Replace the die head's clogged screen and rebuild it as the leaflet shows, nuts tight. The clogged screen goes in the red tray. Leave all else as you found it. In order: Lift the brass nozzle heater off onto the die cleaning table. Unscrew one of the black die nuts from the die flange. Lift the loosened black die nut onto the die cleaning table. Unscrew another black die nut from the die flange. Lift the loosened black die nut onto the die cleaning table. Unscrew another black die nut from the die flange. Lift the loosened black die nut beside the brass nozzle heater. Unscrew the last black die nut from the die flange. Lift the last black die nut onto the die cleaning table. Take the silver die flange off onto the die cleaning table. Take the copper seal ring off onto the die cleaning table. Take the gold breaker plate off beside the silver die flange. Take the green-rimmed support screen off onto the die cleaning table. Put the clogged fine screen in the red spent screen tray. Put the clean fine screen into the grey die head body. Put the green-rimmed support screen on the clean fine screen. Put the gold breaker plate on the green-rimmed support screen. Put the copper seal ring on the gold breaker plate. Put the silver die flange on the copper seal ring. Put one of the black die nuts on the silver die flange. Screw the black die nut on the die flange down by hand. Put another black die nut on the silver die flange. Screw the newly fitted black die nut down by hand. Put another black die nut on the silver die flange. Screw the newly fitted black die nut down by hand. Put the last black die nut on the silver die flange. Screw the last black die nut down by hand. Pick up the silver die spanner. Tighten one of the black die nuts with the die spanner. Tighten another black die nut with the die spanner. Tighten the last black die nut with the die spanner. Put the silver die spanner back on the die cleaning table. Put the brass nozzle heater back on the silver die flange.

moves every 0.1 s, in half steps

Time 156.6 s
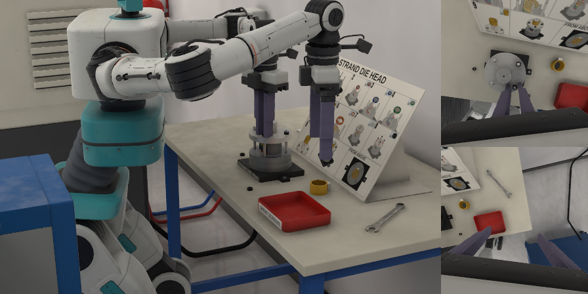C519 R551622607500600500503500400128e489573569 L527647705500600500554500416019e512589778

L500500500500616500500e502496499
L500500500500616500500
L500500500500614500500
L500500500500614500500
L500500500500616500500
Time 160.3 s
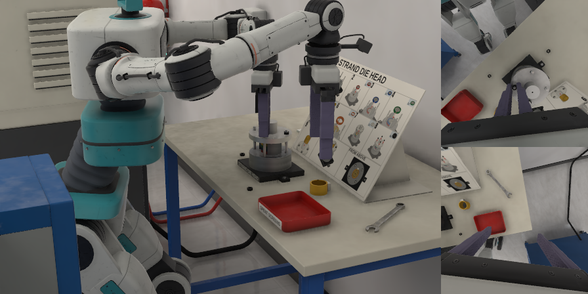C519 R551622607500600500503500400128e489573569 L527647705500600500508500600014e512590778

L500500500500386500500e500498500
L500500500500384500500
L501500502500384500500
L501500502500384500500e501494502
L501500502500384500500
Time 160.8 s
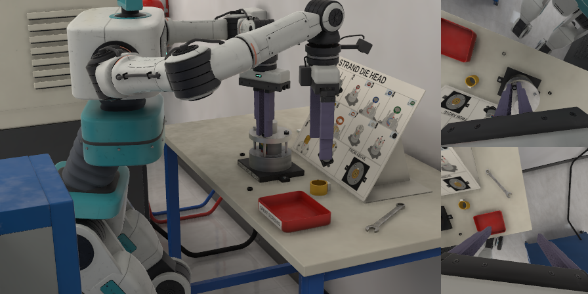C519 R551622607500600500503500400128e489573569 L527647705501600500415501552014e512589778

L501500502500384500500
L501500502500384500500
L501500502501384502500
L499500503501384502500e500494500
L499500503500384500500
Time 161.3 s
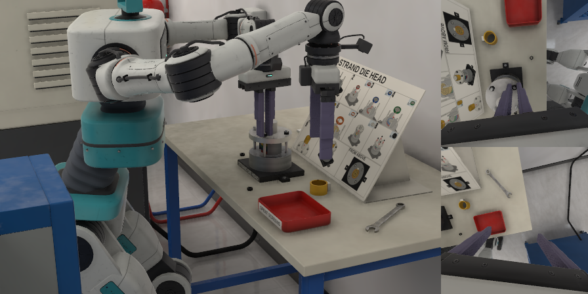C519 R551622607500600500503500400128e489573569 L527647705500600500415500447014e512589778

L499500503500384500500
L499500503501386502500
L498500501501386502500e501494497
L498500501501384502500
L498500501500384500500
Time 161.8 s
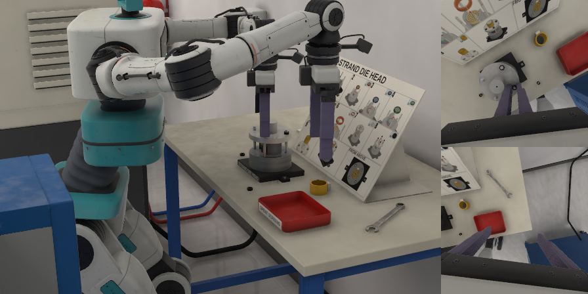C519 R551622607500600500503500400128e489573569 L527647705500600500510500400014e512588778

L498498501500384500500
L498498501501384502500
L498498501501384502500e502496499
L498500501500386500500
L498500501500394500500
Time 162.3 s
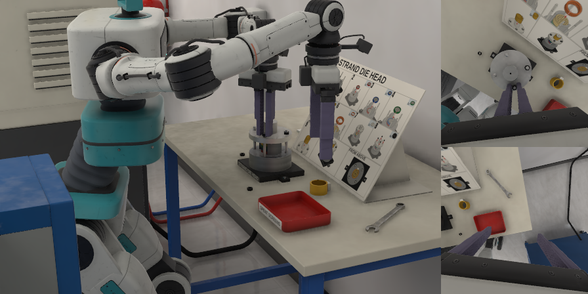C519 R551622607500600500503500400128e489573569 L527647705500600500593500464014e512588778

L500500500500434500500
L500500500500476500500
Le501494502
hold
hold
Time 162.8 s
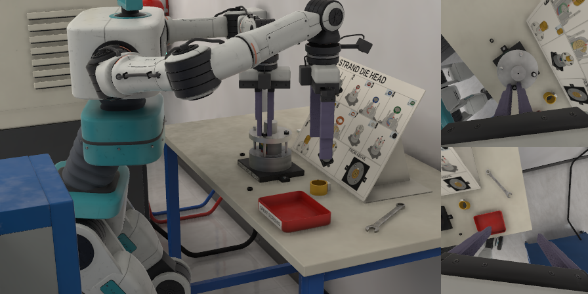C519 R551622607500600500503500400128e489573569 L527647705500600500600500494014e512587778

L500500500500500500510
L500500500500500500505
hold
hold
hold
hold
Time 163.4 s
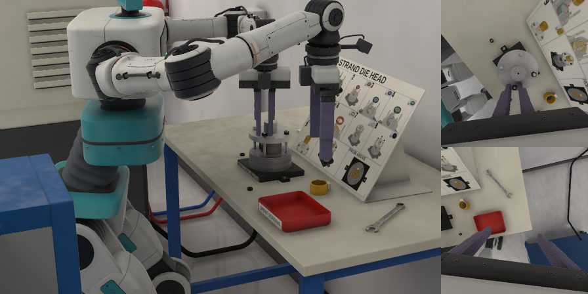C519 R551622607500600500503500400128e489573569 L527647705500600500600500494019e512587778

L500500500500508500500
L500500500500548500500
L500498500500590500500
L500500500500608500500
L500500500500612500500
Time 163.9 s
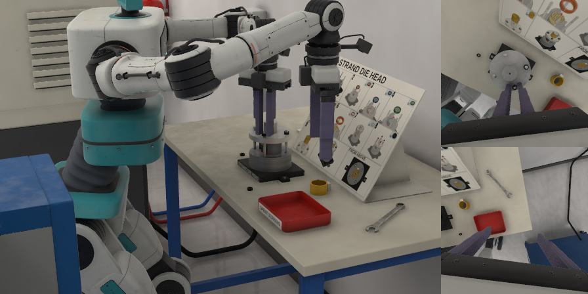C519 R551622607500600500503500400128e489573569 L527647705500600500580500441019e512588778

L500500500500612500500e502498499
L500500500500612500500
L500500500500612500500
L500500500500612500500
L500500500500612500500e502496499
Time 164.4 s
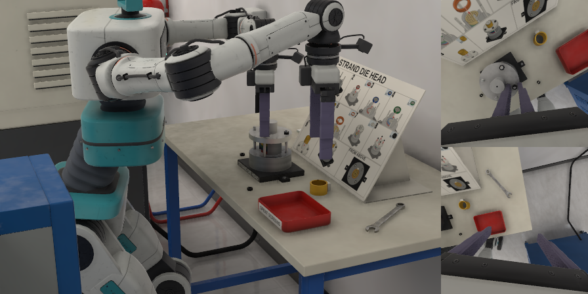C519 R551622607500600500503500400128e489573569 L527647705500600500486500401019e512589778

L500500500500612500500
L500500500500610500500
L500500500500610500500
L500500500500612500500
L500500500500612500500e501494502
